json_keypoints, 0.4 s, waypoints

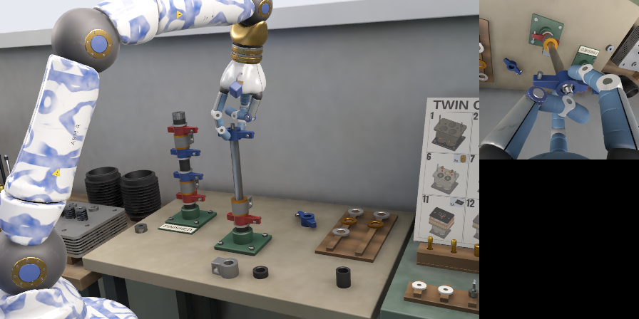R 509 -16 1037, -3 24 -97, -8 97 24, 35, tips 0 29 102, 21 10 149, -21 10 149. Base. Camera -173 -727 1268, 66 69 -28, 70 -71 -9
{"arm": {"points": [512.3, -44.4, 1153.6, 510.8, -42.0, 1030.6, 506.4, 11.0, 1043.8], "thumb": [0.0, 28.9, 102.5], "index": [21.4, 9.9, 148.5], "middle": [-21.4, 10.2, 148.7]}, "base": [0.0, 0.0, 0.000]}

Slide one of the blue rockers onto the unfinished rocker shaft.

{"arm": {"points": [514.9, -80.2, 1131.8, 509.9, -35.5, 1018.7, 507.3, -1.1, 1039.6], "thumb": [0.0, 28.7, 102.7], "index": [13.6, 9.1, 146.3], "middle": [-13.6, 8.7, 146.4]}, "base": [0.0, 0.1, 0.000]}
